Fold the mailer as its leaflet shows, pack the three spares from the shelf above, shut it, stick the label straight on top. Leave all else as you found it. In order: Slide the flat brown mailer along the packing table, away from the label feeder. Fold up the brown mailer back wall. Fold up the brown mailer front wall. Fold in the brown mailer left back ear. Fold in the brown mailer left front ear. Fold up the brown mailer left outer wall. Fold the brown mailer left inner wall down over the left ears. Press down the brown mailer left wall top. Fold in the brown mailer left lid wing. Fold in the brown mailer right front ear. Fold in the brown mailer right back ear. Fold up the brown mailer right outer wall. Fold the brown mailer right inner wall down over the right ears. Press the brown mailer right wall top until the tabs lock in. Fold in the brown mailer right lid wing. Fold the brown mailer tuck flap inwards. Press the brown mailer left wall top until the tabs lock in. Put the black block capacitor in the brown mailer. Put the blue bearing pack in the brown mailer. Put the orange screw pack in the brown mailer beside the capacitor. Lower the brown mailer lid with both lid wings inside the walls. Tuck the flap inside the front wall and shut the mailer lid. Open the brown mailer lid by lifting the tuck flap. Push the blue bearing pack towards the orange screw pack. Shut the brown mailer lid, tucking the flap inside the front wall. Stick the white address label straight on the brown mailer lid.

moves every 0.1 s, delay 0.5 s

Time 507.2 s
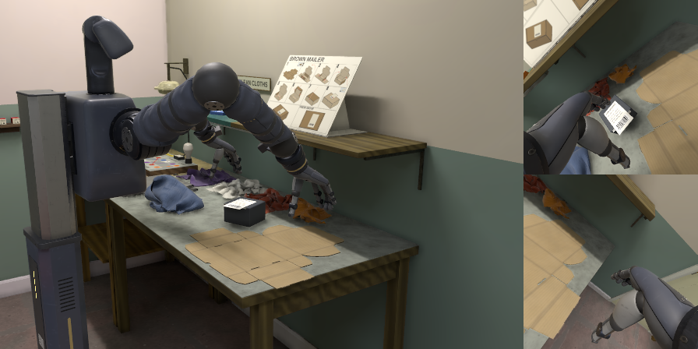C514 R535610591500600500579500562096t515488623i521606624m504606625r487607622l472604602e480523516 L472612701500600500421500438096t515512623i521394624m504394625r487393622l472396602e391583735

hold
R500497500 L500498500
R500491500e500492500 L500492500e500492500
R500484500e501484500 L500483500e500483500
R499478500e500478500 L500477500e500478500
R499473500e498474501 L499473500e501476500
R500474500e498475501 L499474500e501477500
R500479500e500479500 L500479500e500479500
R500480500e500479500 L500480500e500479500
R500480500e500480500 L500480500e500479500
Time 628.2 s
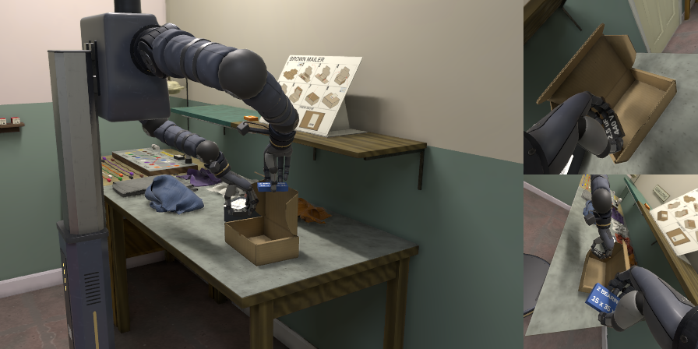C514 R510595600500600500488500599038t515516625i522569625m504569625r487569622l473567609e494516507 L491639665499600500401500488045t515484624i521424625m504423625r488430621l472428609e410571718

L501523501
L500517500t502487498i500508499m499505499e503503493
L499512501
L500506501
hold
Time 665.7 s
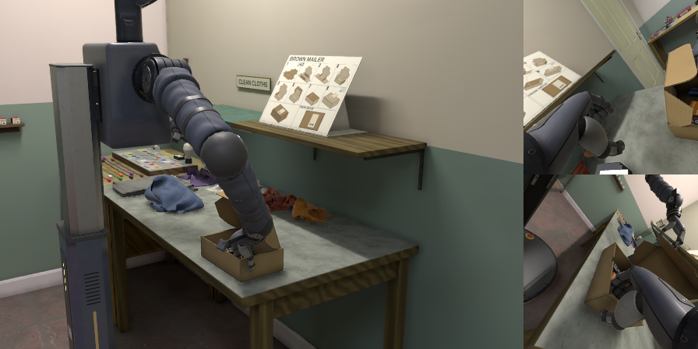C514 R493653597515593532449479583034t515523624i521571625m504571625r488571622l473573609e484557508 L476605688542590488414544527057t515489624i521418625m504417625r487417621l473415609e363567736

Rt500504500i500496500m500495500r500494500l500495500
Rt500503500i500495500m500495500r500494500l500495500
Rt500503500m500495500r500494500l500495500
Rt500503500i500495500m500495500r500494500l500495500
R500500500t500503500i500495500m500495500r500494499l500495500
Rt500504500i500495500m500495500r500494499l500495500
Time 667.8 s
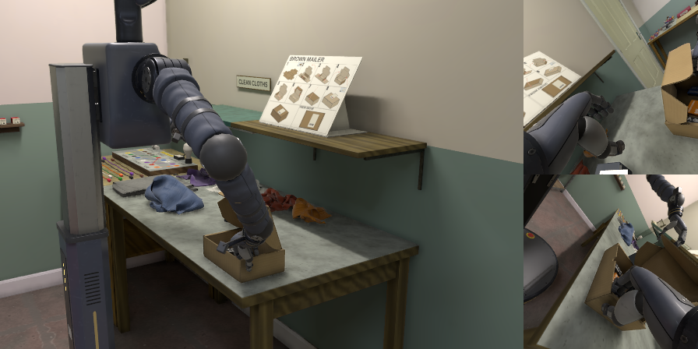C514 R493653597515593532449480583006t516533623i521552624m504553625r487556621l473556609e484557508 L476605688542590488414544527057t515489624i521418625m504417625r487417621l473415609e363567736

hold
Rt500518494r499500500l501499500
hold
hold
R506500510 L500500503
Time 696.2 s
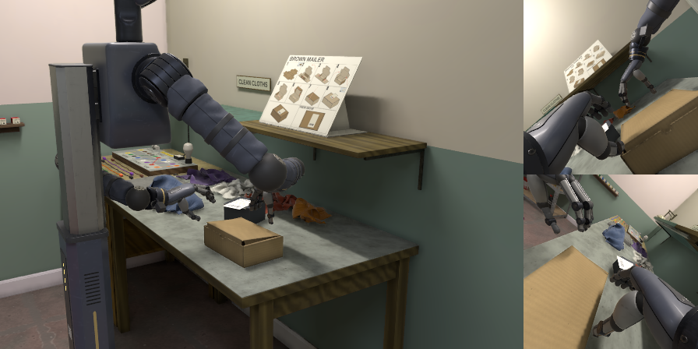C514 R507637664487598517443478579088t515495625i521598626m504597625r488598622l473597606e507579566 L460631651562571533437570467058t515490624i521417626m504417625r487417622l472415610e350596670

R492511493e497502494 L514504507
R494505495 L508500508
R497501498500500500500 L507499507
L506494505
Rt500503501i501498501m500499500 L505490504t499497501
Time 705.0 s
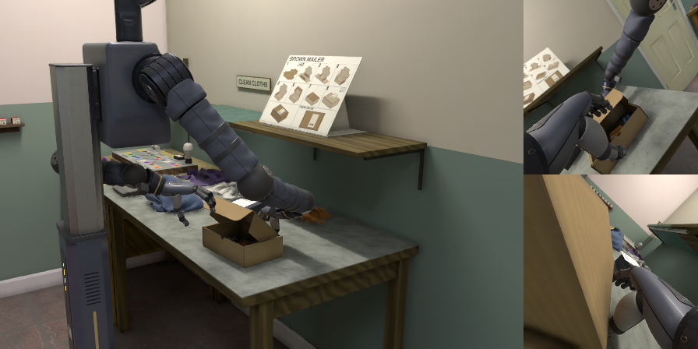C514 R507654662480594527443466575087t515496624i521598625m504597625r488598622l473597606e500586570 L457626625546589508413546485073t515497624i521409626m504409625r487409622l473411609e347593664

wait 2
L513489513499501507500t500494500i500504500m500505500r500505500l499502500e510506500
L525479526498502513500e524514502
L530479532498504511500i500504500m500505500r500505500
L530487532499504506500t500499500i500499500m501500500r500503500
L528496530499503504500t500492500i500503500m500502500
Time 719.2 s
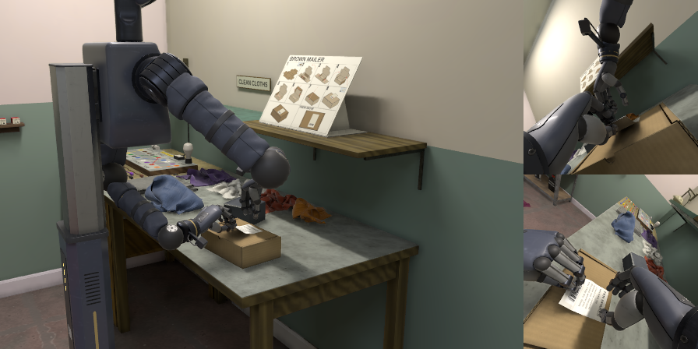C514 R495634653500600500446500584036t515522624i521573625m504573625r488573622l473575609e508575556 L481640641560553559462585463000t515458624i520448625m504445625r488449621l472450610e386604653

R500508500
R500508500
hold
hold
Rm500502501 Lm500501500
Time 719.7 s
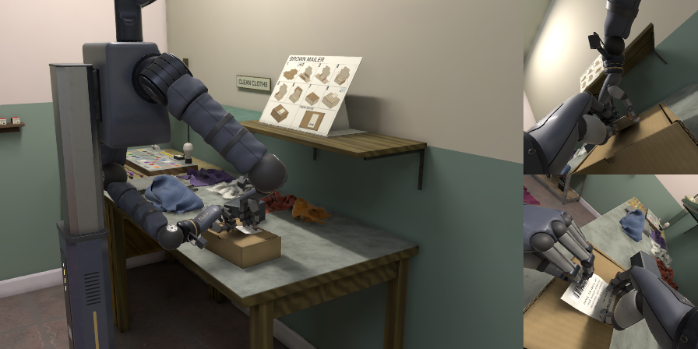C514 R495644654501600499441502581036t515522624i521573625m504572625r488573622l473575609e506578560 L480640642560553559462585463000t515458624i520448625m504446625r488449621l472450610e386604653

Ri500502501
Rm500503501
Rt500499501m500503502
Lt501494498i500506497
Ri500503501m500503502 Lt500498500i500502500m500501500
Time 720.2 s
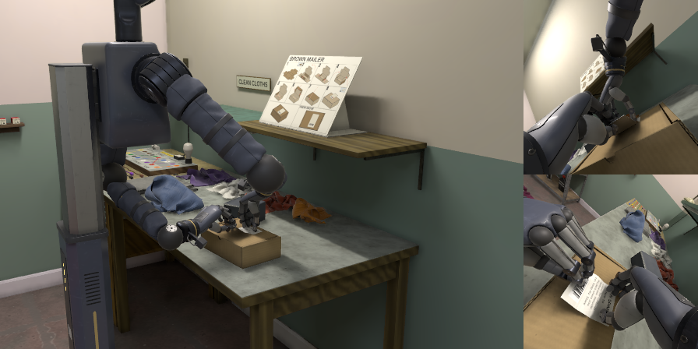C514 R495644655501600500441501581035t515522624i521571625m504571624r488573622l473575609e506578560 L480640641560553559462585463000t515458624i520448625m504446625r488449621l472450610e386604653

Rm500504502 L501499501t500501500i500499500m500499500r500499500l500499500e503501504
Rt500499500 L502498501t500502500i500498500m500498500r500497500l500497500e505502507
Ri500503501 L502498502t500503500i500497500m500496500r500496500l500496500e505502507
L502499502t500505500i500495500m500495500r500495500l500495500e504502506
Ri500504501m500504502 L502499501t501515500i500487500m500488500r500489500l499483500e504502505
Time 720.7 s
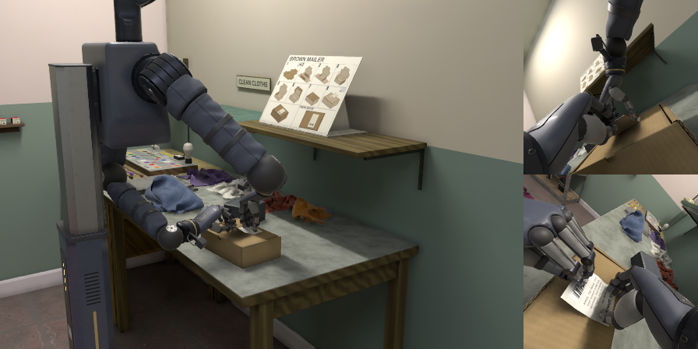C514 R495644655501600500441501581035t515522625i521571625m504571625r488573622l473575609e506578560 L480640641560553559462585463000t514459624i520447625m504446625r488449621l472450610e386604653

L501498501t501521500i500484500m500486500r500484500l500482500e504501505
Rm500505502 L501498501t501521499l500487500e504501505
Rm500505501 L501499501t502516499r500491501l501491499e503501503
hold
hold
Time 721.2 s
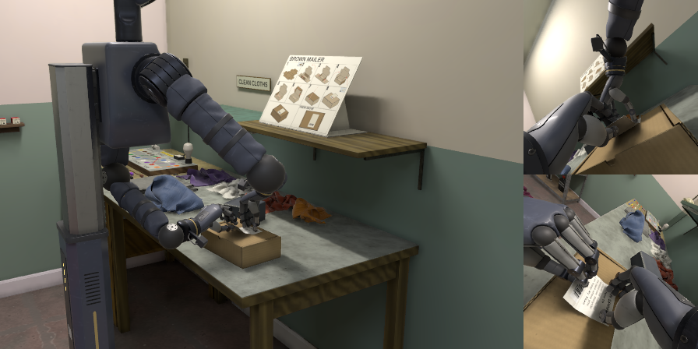C514 R495644655501600500441501581036t515521625i521571626m504572625r488573622l473575609e506578560 L481639642560553560462585463009t514465624i520441625m504439625r488443621l472442610e388605656

Ri499505500 Lt502501500l500499500
Lt502499501
L500500499t502497501
Lt501496501
Lt501495501
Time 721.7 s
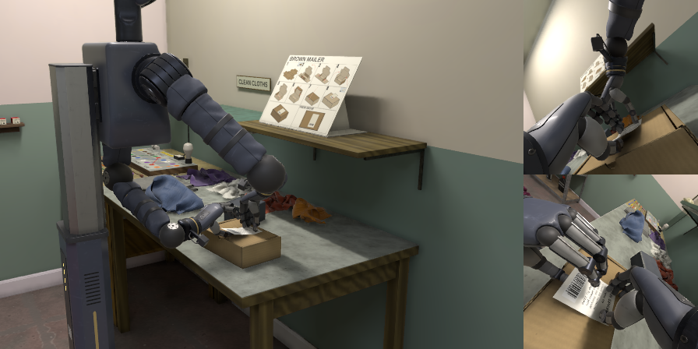C514 R495644655501600500441501581037t515521625i521572626m504573625r488573622l473575609e506578560 L481639642560553560462585463043t515486623i520428625m504428625r488428622l473425609e389605658

Rt500501500 L499500500t501495500
L492500496499500501500t500496500e497501504
Ri500504501 L484499492499501502500e495501508
Rm500503502 L480498490499502502500t499498500e493501509
R499505499t500498499i501505500m500505502r500502500l499502500 L478498492498502501500e489500507
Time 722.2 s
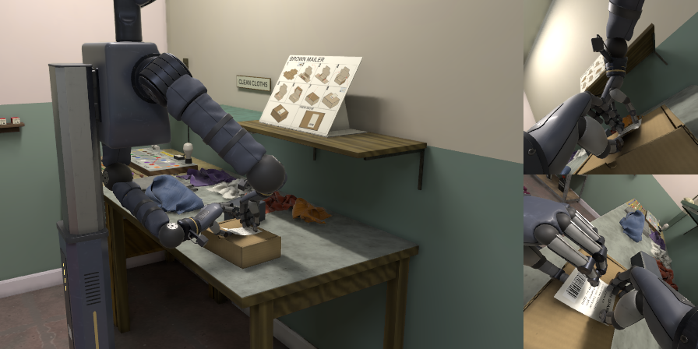C514 R495644654501600500441501581037t515521625i521573625m504573625r488573622l473575609e506578560 L481638642561553559462585463040t515483624i520428625m504428625r488428622l472425609e389605658

R500499499t500498500i501506500 L475495501498502502500
R498493498m500506502 L472492510498502503500
R492492494i499500500l500501500 L469489518498503502500
R485496489i500497500m500498499 L468488521498503502500
R482501486i500496500m500496498 L469487522498503502500
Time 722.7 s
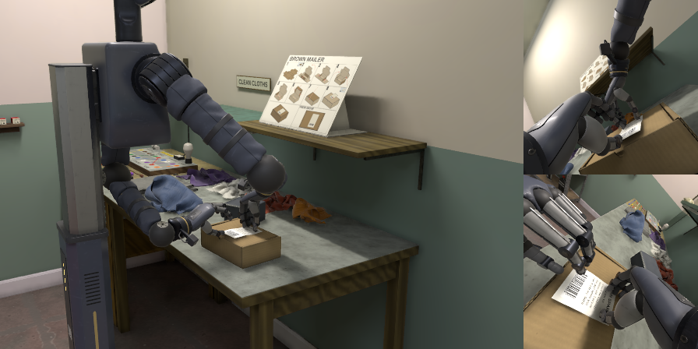C514 R495644654501600500441501581037t515521624i521573625m504573625r488573622l473575609e506578560 L473638638561556557459583462035t515479624i520428625m504428625r488428622l472425609e386605661

R484503487 L469487522498503502500
R491505492 L470488522498502503500
R497507497 L472489521498502503500
R500507500 L483493513
R500507501 L494498504
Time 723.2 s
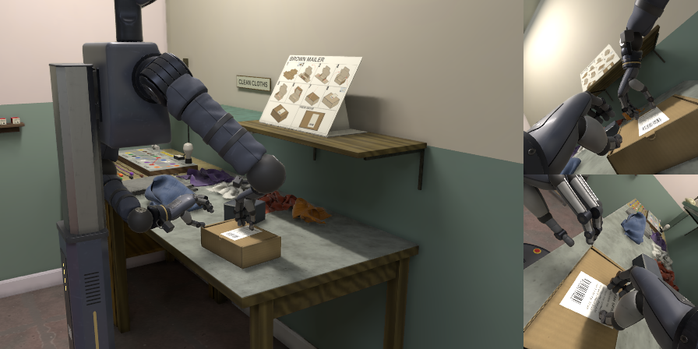C514 R489642650501600499441502581042t515519625i521576625m504576626r488575622l472577609e505578556 L456632647561561551453579461035t515478624i520428625m504428625r488428622l472425609e369603676

R501506500 L500500500
R501504498t500498500i499504501m500504501r500502500l500502500
R501498499t500497500i499505501m500505501
R500492498i499505500
R493492494i500503500
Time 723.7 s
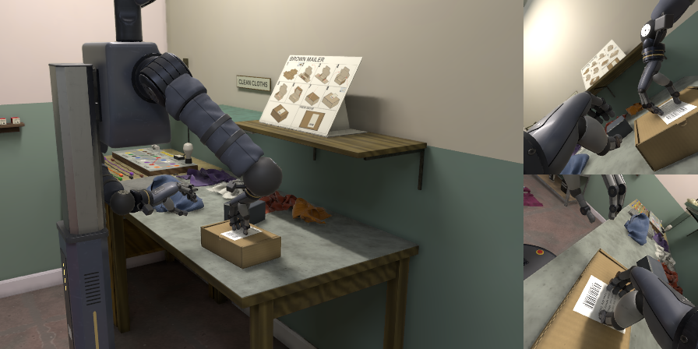C514 R487645649501600499441501581039t515519625i521573625m504573624r488575622l472577609e504579554 L445628655560565547449576461035t515478624i520428625m504428625r488428622l472425609e359598687

R486496489i501500500m500499500
R483501487m500499500
R485503488
R491505493e499499495
R497507498
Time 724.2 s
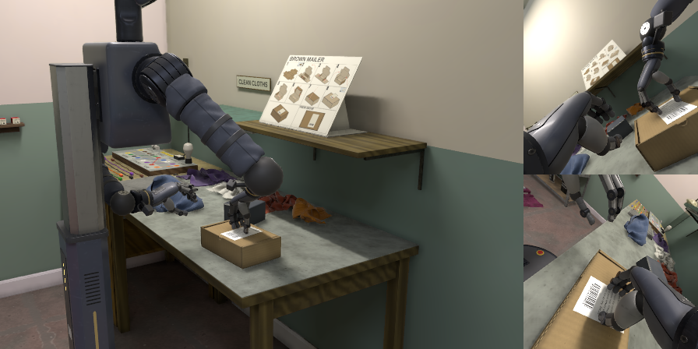C514 R486642647501600499441502581046t515517625i520578625m504578625r488577622l472579609e504578553 L446628655560564548449576461035t515478624i520428625m504428625r488428622l472425609e359598687

R501508500
R500507500
R500506499
Ri499500500
Ri499501500
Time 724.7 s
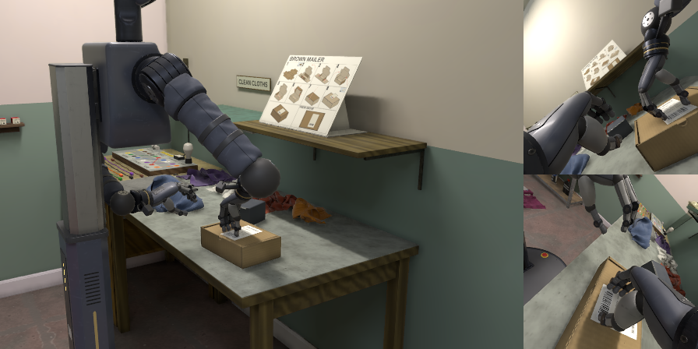C514 R480644643502600499441502581046t515517625i521577626m504577625r488577622l472579609e503578549 L445628655560564548449577461035t515478624i520428625m504428625r488428622l472425609e359598687

Rm500502501
hold
Rt500501500m500503501
R501504499t501496500i499506500m500507501r500504500l500504500
R501496499t501490500i499512500m500514501r500509500l500509500
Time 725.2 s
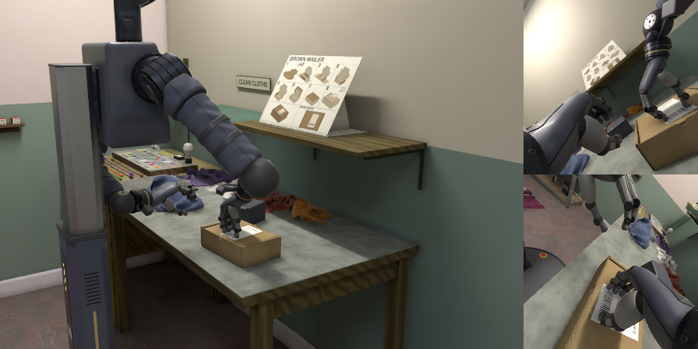C514 R480645643501600500441501581044t515516625i521576625m504575625r488577622l472579609e502578549 L445628655560564548449577461035t515478624i520428625m504428625r488428622l472425609e359598687

R502486497i499514500m501516501
R510477491t500494500i500507500m500509500
R519473482t500499500i501500500m500500499
R524472478i501497500m500496500
R524473477m500496500
R525473478
R524474478
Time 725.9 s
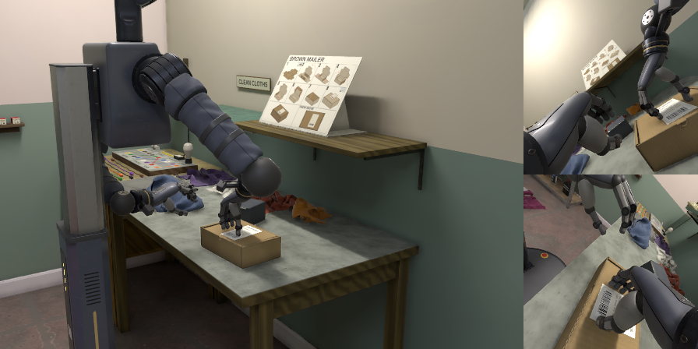C514 R481640641501600499441502581067t515508625i520589625m504590626r488585622l472588609e504576546 L446628655560564548449576461035t515478624i520428625m504428625r488428622l472425609e359598687

R524474478
R522475479
R514485487
R505495496
hold
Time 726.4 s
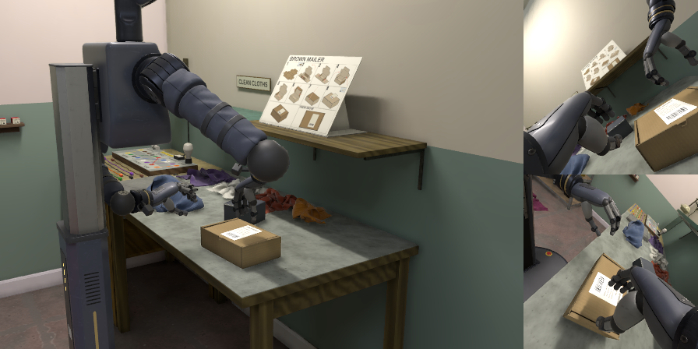C514 R495625629502600499441502581063t515508625i521586625m504586625r488586622l472588609e507562534 L445628655560564548449577461035t515478624i520428625m504428625r488428622l472425609e359598687

hold
hold
hold
hold
hold
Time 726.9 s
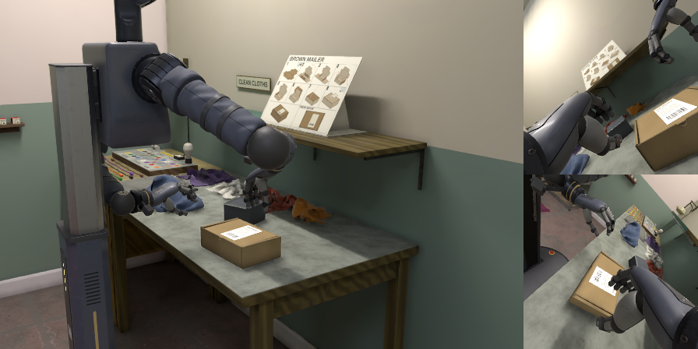C514 R501618623501600499441502581063t515508625i521586625m504586625r488586622l472588609e507556529 L445628655560564548449577461035t515478624i520428625m504428625r488428622l472425609e359598687

hold
hold
hold
hold
hold
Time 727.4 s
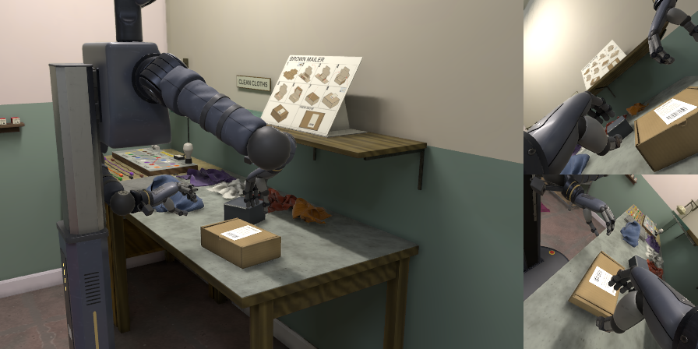C514 R501618623501600499441502581063t515508625i521586625m504586625r488586622l472588609e507556529 L445628655560564548449577461035t515478624i520428625m504428625r488428622l472425609e359598687

hold
hold
hold
hold
hold
